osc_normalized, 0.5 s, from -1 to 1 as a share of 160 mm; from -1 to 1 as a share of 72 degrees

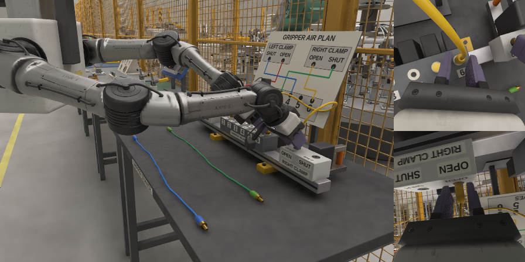R 806 -195 126, 59 33 -74, -47 88 1, 28. L 740 -70 128, 72 3 -70, 5 -100 1, 28. Base. Camera 589 -998 409, -6 95 -31, 100 7 0

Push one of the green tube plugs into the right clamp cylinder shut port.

[-0.177, -0.094, 0.084, -0.063, 0.014, 0.055, 0.41, -0.224, 0.034, 0.085, 0.032, 0.052, -0.035, 0.41, 0.000, 0.000, 0.000]
